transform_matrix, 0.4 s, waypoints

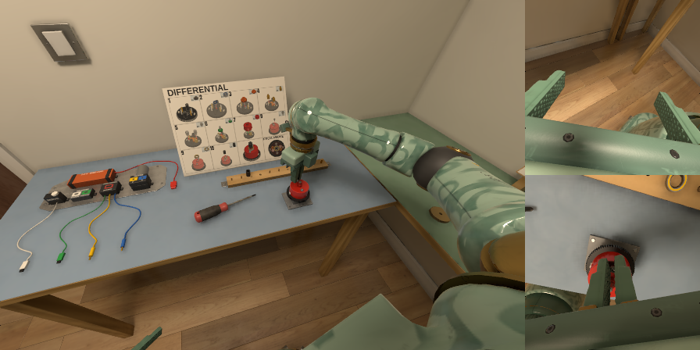R 499 -324 880, 1 1 -100, 28 -96 -1, 8. L 290 134 698, 45 -73 -52, -82 -57 9, 110. Base. Camera 160 -37 1323, 63 -32 -71, -45 -89 0
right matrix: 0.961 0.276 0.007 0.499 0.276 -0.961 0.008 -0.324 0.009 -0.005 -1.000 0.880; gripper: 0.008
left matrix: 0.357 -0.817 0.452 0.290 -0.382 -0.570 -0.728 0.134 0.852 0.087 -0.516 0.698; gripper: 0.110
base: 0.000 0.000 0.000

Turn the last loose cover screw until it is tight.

right matrix: 0.971 -0.239 0.009 0.499 -0.239 -0.971 0.006 -0.327 0.007 -0.008 -1.000 0.881; gripper: 0.000
left matrix: 0.357 -0.817 0.452 0.290 -0.382 -0.570 -0.728 0.135 0.852 0.087 -0.516 0.698
